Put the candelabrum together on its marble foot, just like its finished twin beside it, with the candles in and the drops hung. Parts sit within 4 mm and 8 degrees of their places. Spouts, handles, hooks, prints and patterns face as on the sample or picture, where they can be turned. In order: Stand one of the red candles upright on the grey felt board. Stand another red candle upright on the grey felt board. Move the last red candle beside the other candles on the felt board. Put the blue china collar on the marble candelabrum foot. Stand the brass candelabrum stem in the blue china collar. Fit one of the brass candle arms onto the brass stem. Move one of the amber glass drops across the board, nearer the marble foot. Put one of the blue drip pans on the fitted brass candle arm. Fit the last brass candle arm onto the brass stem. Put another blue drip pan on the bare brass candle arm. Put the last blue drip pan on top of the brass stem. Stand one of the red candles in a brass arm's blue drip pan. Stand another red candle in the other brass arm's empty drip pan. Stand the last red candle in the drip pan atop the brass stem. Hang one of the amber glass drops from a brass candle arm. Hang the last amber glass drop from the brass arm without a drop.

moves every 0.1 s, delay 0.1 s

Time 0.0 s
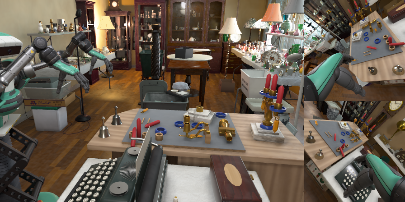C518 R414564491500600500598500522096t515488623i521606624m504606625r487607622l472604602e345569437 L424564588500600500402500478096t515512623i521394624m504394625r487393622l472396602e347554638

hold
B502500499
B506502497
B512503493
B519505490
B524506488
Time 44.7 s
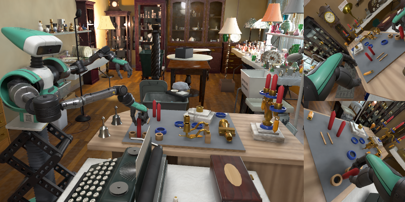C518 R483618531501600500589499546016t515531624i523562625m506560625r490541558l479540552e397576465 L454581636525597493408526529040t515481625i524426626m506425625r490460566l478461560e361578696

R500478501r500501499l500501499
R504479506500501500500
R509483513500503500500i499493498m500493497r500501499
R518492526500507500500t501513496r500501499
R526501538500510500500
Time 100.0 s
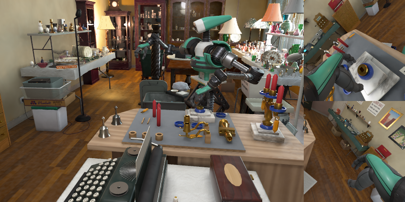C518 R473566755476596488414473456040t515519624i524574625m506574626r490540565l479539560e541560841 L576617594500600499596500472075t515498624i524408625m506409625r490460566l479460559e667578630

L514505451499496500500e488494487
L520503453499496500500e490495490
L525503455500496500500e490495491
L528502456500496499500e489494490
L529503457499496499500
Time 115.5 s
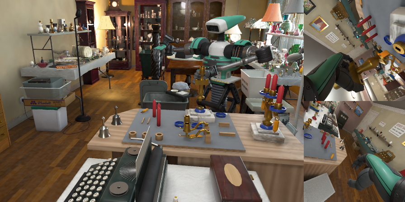C518 R511566712483596480439474425040t515519624i524574625m506574626r490540565l479539560e540559821 L576584602495510401600500495053t516500625i517409626m506455563r490457556l478458551e680544631

L502505502t499467498
hold
hold
hold
hold
hold
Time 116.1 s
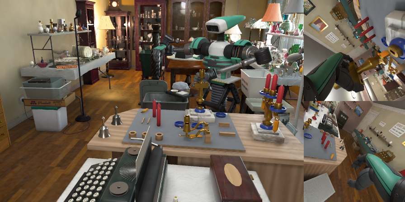C518 R511566712483596480439474425040t515519624i524574625m506574626r490540565l479539560e540559821 L576587603495509401600500495053t516500625i517409626m506455563r490457556l478458551e679545631

L502499502
L503499503
hold
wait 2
L502499500494501502500
L503500500490501503500
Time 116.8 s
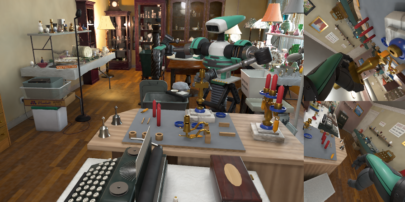C518 R511566712483596480439474425040t515519624i524574625m506574626r490540565l479539560e540559821 L576588603495509401600500495053t516500625i517409626m506455563r490457556l478458551e679546631

L503501501492501502500
hold
Lt500467498
hold
hold
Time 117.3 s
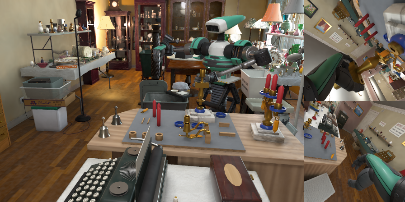C518 R511566712483596480439474425040t515519624i524574625m506574626r490540565l479539560e540559821 L576587602494499400600502494053t516500625i517409626m506455563r490457556l478458551e678547630

L501501501499499499500
L501503501499498499500
L502505502499498500500
L502505502499498500500
L501504502
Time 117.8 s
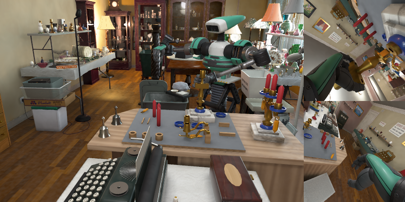C518 R511566712483596480439474425040t515519624i524574625m506574626r490540565l479539560e540559821 L576589602496498400600502496053t517500625i517409626m506455563r490457556l478458551e677548630

L501503502
L502504501
L502505501
L502504501
L501504502
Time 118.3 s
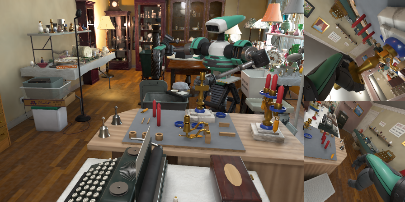C518 R511566712483596480439474425040t515519624i524574625m506574626r490540565l479539560e540559821 L576592602497498400600501497053t517500625i517409626m506455563r490457556l478458551e675550630

L501504502
L501504502
L501504502
L502504502
L502504501e497508500
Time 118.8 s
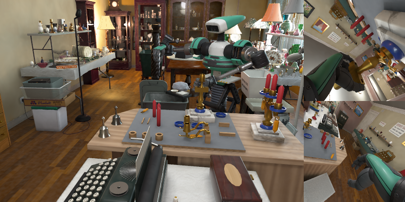C518 R511566712483596480439474425040t515519624i524574625m506574626r490540565l479539560e540559821 L576595602497498400600501497053t517500625i517409626m506455563r490457556l478458551e674551630

L501504501e497510500
L501505501e493509501
L501504502
hold
L502502502
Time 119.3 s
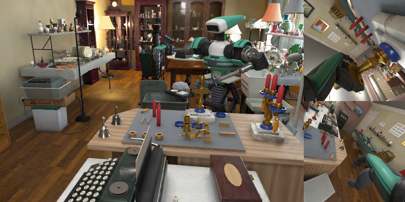C518 R511566712483596480439474425040t515519624i524574625m506574626r490540565l479539560e540558821 L576597602497497400600501497053t516500625i516409626m506455563r490457556l478458551e674554630

L502499501
hold
hold
hold
hold
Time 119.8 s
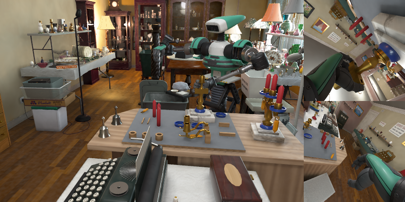C518 R511566712483596480439474425040t515519624i524574625m506574626r490540565l479539560e540558821 L576597602497498400600501497053t516500625i516409626m506455563r490457556l478458551e674554630

hold
L502500502t500478500i501522499
Lt500495500i500505500
Lt500501500i500499500
Lt500501500i500499500
Lt500502500i500499500
Lt500502500i500499500
Lt500506500i500494500m500501503r500501502l500501501
Lt499506500i499493500m500501506r500500504l501503503
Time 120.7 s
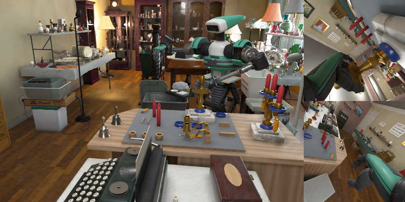C518 R511566712483596480439474425040t515519624i524574625m506574626r490540565l479539560e540558821 L576597602497497400600501497058t516503624i516405625m506455563r490457556l478458551e675554630

Li499494499m500500506r500501504l500501504
Lm500500506r500503504l501501503
Lm500501505r500502504l501500505
Lt500501500m500501504r500502503
Lr500500502l500500504
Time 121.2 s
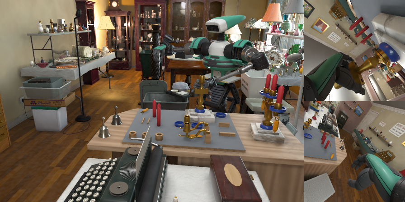C518 R511566712483596480439474425040t515519624i524574625m506574626r490540565l479539560e540558821 L576597603497498400600501497067t515509624i515397625m506456572r490460562l479461556e675554630

Lr500500502l500500502
Lm500500501
Lr500500502
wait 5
L501501500
hold
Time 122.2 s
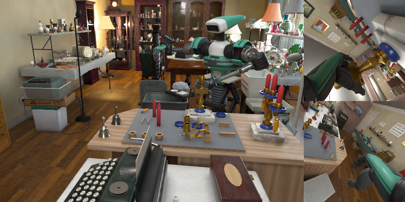C518 R511566712483596480439474425040t515519624i524574625m506574626r490540565l479539560e540558821 L576597603497498400600501497068t515510624i515397624m506457574r490460566l479461560e675554630

hold
L501500510
L502500518
L502501522
L501500521
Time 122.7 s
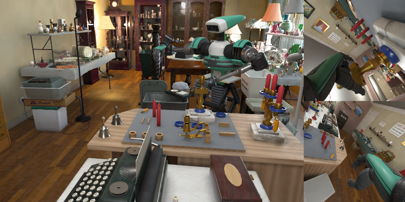C518 R511566712483596480439474425040t515519624i524574625m506574626r490540565l479539560e540558821 L577597607497498400600501497068t515510624i515397624m506457574r490460566l479461560e674555630

L497495520
L492490519
L486484516e479495502
L482480511e477493503
L484482507e480493503
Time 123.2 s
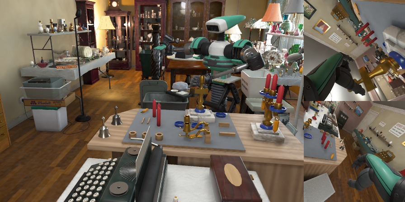C518 R511566712483596480439474425040t515519624i524574625m506574626r490540565l479539560e540558821 L572592616497498400600501497068t515510624i515397624m506457574r490460566l479461560e668555631

L489487505
L495493503
R502500501
L501500501
hold
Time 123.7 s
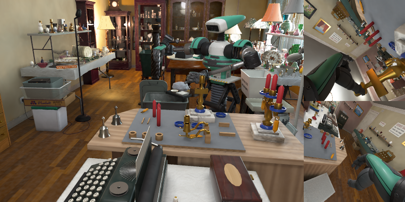C518 R511566712483596480439474425040t515519624i524574625m506574626r490540565l479539560e540558821 L567587618497498400600501497068t515510624i515397624m506457574r490460566l479461560e663552632

B500500499
B503501492
B508504480
B514507465
B519508452
B524510441
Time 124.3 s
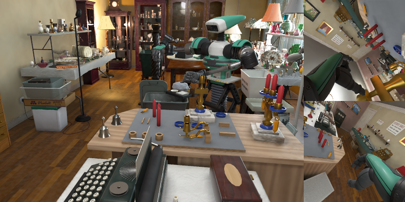C518 R508566718482596480435473429040t515519624i524574625m506574626r490540565l479539560e543558824 L558587620491497400600501491068t515510624i515397624m506457574r490460566l479461560e655552627

B527511434
B528511429
B528511428
B528511429
B525511435
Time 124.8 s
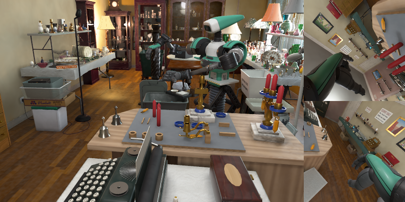C518 R496566739478596486419474447040t515519624i524574625m506574626r490540565l479539560e557558834 L521587632466498406594501466068t515510624i515397624m506457574r490460566l479461560e616552615

B522510443
B519508453
B515506465
B508504480
hold
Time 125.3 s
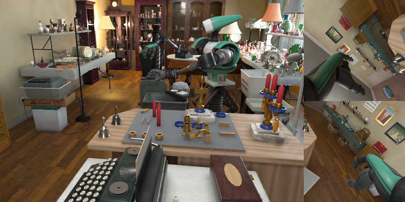C518 R489567757476597491410474465040t515519624i524574625m506574626r490540565l479539560e567560837 L492588648448498414586501448068t515510624i515397624m506457574r490460566l479461560e583552614

hold
hold
hold
hold
hold
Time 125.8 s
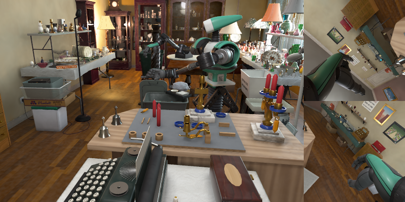C518 R492566759475596491410473466040t515519624i524574625m506574626r490540565l479539560e569559838 L493587650447497415585501447068t515510624i515397624m506457574r490460566l479461560e581552614

hold
hold
hold
hold
hold
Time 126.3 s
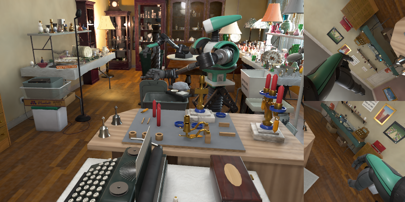C518 R491566759475596491410473466040t515519624i524574625m506574626r490540565l479539560e568559837 L493587649447497415585501447068t515510624i515397624m506457574r490460566l479461560e581552614

Li502499500m499500508
Lt500501500i505498500m498490529
Lt500502500i507498500m499463546
Lt500502500i506498500m500441539
Lm502456520
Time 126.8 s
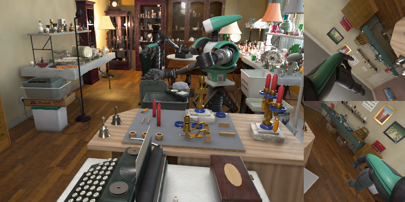C518 R491566759475596491410473466040t515519624i524574625m506574626r490540565l479539560e568559837 L493587649447498415585501447075t515510624i520395624m504445607r490460566l479461560e581552614

Lm502475502
Lm501489499
hold
L502500495502499500500t500496501i500505501m500505500
L505500484506497499500t500491501i500510501m500511500
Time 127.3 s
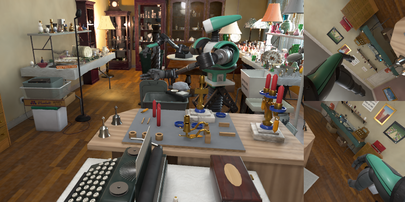C518 R491566759475596491410473466040t515519624i524574625m506574626r490540565l479539560e568559837 L492587649447498415585501447096t515512623i524395624m506394626r490460566l479461560e581552614

L509500471510496499500t500486501i500511500m500511500
L512501459514494499500t500487500i500507499m500511500
L514502453517492499500t500489500i500508499m500512500e535496477
L515501451518492498500t500488500i500511500m500512500e538495479
L515501451517492498500t500494500i500511500m500505500e540497481
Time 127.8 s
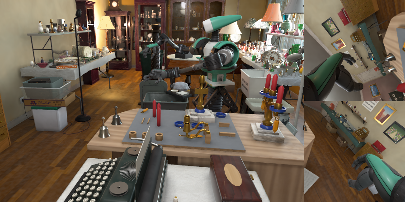C518 R491566759475596491410473466040t515519624i524574625m506574626r490540565l479539560e568559837 L498589632455517412589510456069t515495624i523410625m506412626r490460566l479461560e594552605

L515501451517492498500t500496500i500505500m500505500e540497484
L514501451517492498500t500501500i501500500m500502500e539497487
L514501450518492499500t500493500i500503500m500505499r500499498l500500499e538498490
L515501450518492499500t500498500i500502500m500501500r500499500l501500500
L515502450517492498500t500495500i500504500m500503500r500500499
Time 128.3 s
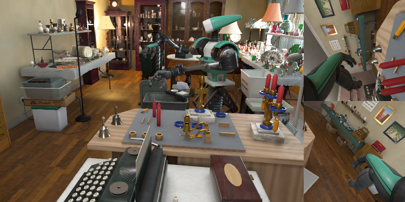C518 R491566759475596491410473466040t515519624i524574625m506574626r490540565l479539560e569559837 L506591605469547417595519475052t515487625i524419625m506421625r490460566l478461559e615550597

L514501450517492498500t500501500i500499500m500499500r500500501
L514501450517492498500i500499500
L514501449517492499500
L515502449517492499500
L515502449517492498500
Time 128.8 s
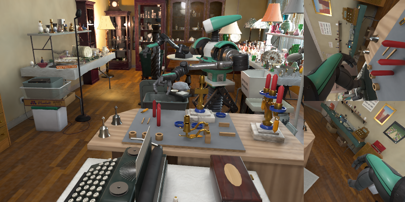C518 R491566759475596491410473466040t515519624i524574625m506574626r490540565l479539560e568559837 L515593578482573434598520496049t515485625i524421625m506421625r490460566l479461560e630551595

L515502449517492498500
L516503450517492499500
L518504451518492499500
L520506452518492498500
L522508454517492498500
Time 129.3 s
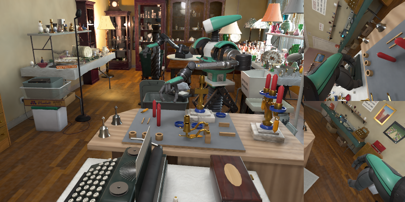C518 R491566759475596491410473466040t515519624i524574625m506574626r490540565l479539560e568559837 L524596552493591459597515517049t515485625i524421625m506421625r490460566l479461560e633550595

L525511457517492499500
L529514460517492499500
L530516464516493498500
L526519470513494498500e478501501
L519520478510495499500e478501503
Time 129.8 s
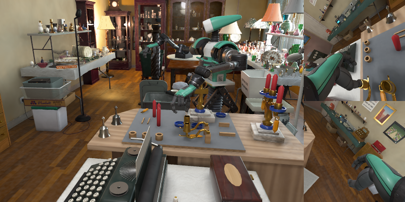C518 R491566759475596491410473466040t515519624i524574625m506574626r490540565l479539560e568559837 L539603530499600490594504533049t515485625i524421625m506421625r490460566l479461560e626551595

L510518487505497500500
L504515495
L502508499
hold
hold
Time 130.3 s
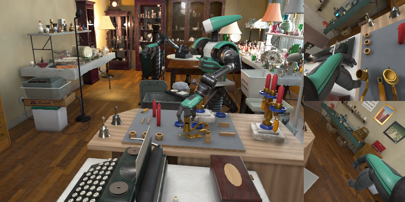C518 R491566759475596491410473466040t515519624i524574625m506574626r490540565l479539560e568560837 L544612524500600500593500537049t515485625i524421625m506421625r490460566l479461560e618552596

hold
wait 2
L498499500
hold
L499500501
hold
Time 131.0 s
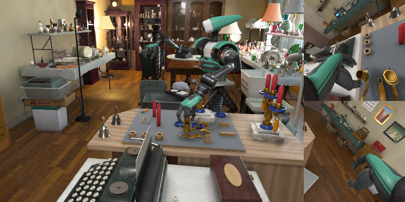C518 R491566759475596491410473466040t515519624i524574625m506574626r490540565l479539560e568560837 L544611524500600500593500538049t515485625i524421625m506421625r490460566l479461560e618552596

hold
L501505500
L502511501501499501500
L502515501
L502516501500500501500
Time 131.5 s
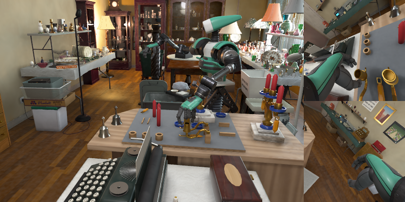C518 R491566759475596491410473466040t515519624i524574625m506574626r490540565l479539560e568560837 L544615525499600501592501538049t515485625i524421625m506421625r490460566l479461560e618553596

L501515500
L501512500
L500507500
hold
L500500501
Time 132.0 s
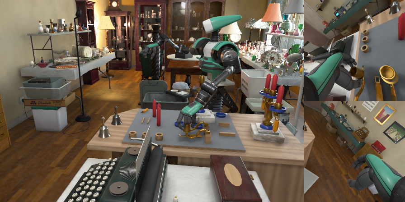C518 R491566759475596491410473466040t515519624i524574625m506574626r490540565l479539560e568560837 L544621525499600500592501538049t515485625i524421625m506421625r490460566l479461560e618556597

hold
hold
Lt500497500i500503500m500503500
Lt500495500i500505500m500505500
Lt500495500i500505500m500505500
Lt500495500i500505500m500505500
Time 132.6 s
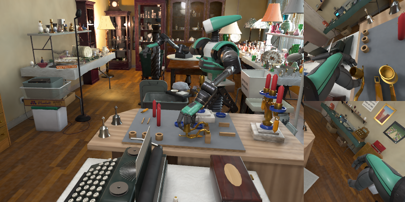C518 R491566759475596491410473466040t515519624i524574625m506574626r490540565l479539560e568560837 L544621525499600500592501538042t515482625i524424625m506425625r490460566l479461560e618556597

Lt500496500i500505500m500505500
Lt500496500i500505500m500505500
Lt500496500i500505500m500505500
Lt500495500i500505500m500505500
Lt499500500i500505500m500505500
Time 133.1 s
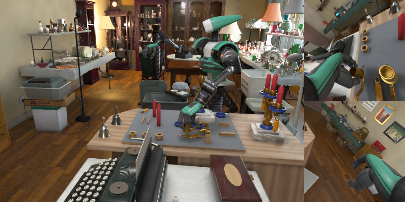C518 R491566759475596491410473466040t515519624i524574625m506574626r490540565l479539560e568560837 L544621525499600500592501538029t515477625i524432626m506432625r490460566l479461560e618556597

Li500506500m500501500
Lt500489497i499504498m500504498r500500499l500500499
Lt502478494i499507497m500507497r500500497l500500497
Lt503471490i498511496m499511495
Lt503473491r500500497l500500497
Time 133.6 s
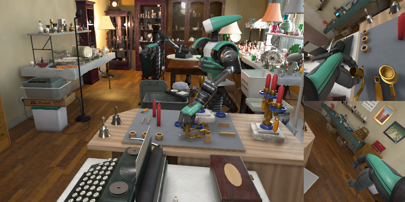C518 R491566759475596491410473466040t515519624i524574625m506574626r490540565l479539560e568560837 L544621525499600500592501538025t515475624i524434625m506434625r490460564l479461558e618556597

Li498512496m500512495r500500497
Lt502475492r500500497l501499498
Lr500500497l501499498
L500499500500500499500
L499498500498500496500r500499497l500500498
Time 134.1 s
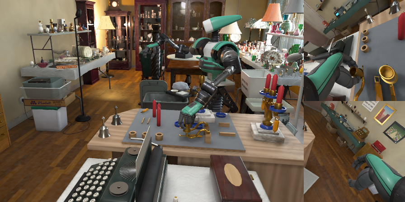C518 R491566759475596491410473466040t515519624i524574625m506574626r490540565l479539560e568560837 L545621525499600500592501538024t516474624i523435625m507434625r490460560l479460554e618556597

L498498501497500494500
L498496501497500496500r500499498l500500498
L499494500
L500492500
L500492501t502473491i499511497r499499499l500499499
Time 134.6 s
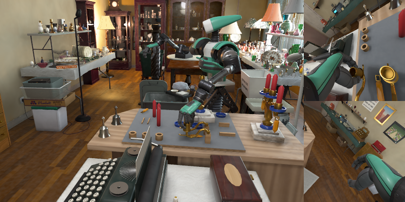C518 R491566759475596491410473466040t515519624i524574625m506574626r490540565l479539560e568560837 L544620525505600497592497538024t516475624i523435625m507435625r490459557l479460552e617554597

L500500500
L499503500
hold
hold
hold
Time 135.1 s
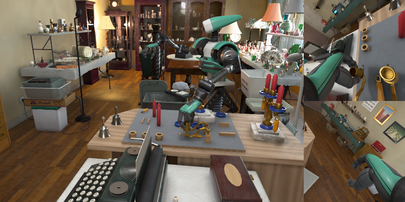C518 R491566759475596491410473466040t515519624i524574625m506574626r490540565l479539560e568560837 L544619525505600497592497538024t516474624i524435625m507435625r490458556l478459551e617554597

hold
Lt501477493i499510497m499510496r500499499l500499500
L500499500t501481495i499507498m499508497
L500496501501501499500
L500494500
L500493500500501500500
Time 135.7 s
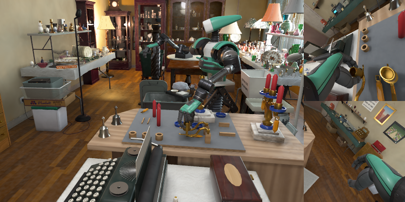C518 R491566759475596491410473466040t515519624i524574625m506574626r490540565l479539560e568560837 L544619525505600497592496538025t516475624i524435625m506435625r490457556l478458551e617554597

L500493501
L500493501
L500493500
L500493500t501479494i499508498
L500493500t501477493i499510498m500510497
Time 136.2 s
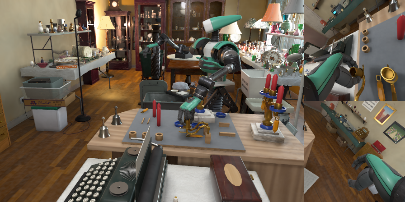C518 R491566759475596491410473466040t515519624i524574625m506574626r490540565l479539560e568560837 L544616525505600497593496537025t516475624i524435625m506435625r490457556l478458551e618553596

L500493500t501475492i498511497m500511496
L500494500t502474491m499512495
L500496501
hold
L500499500
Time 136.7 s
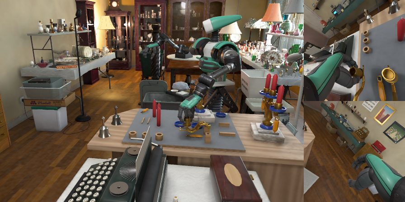C518 R491566759475596491410473466040t515519624i524574625m506574626r490540565l479539560e568560837 L544613525505600497593496537024t515474624i523435625m506434625r490457556l478458551e618552596

hold
hold
hold
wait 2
L501499501
hold
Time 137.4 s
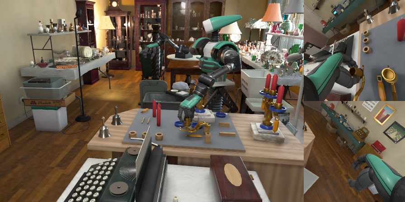C518 R491566759475596491410473466040t515519624i524574625m506574626r490540565l479539560e568560837 L544613525505600497593496537024t515474624i523435625m505434625r490457556l478458551e618552596

hold
L500498500
L499490502
L498482505
L494474516500499500500
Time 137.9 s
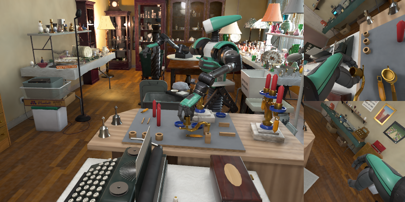C518 R491566759475596491410473466040t515519624i524574625m506574626r490540565l479539560e568560837 L544610526505600497593496537024t515474624i523435625m505434625r490457556l478458551e619552596

L490470527
L488466534500499500500
L487465537500498500500
L487465540
L489468543500499500500
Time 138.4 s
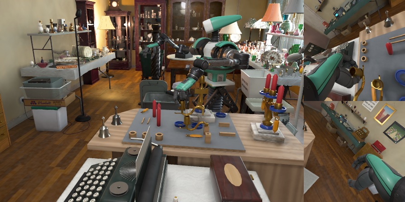C518 R491566759475596491410473466040t515519624i524574625m506574626r490540565l479539560e568560837 L538593542505600496592497540024t515474624i523435625m505434625r490457556l478458551e629549595

L493471546500498500500
L497474547
L500478549501499500500
L503482551501499500500
L505485552501499500500
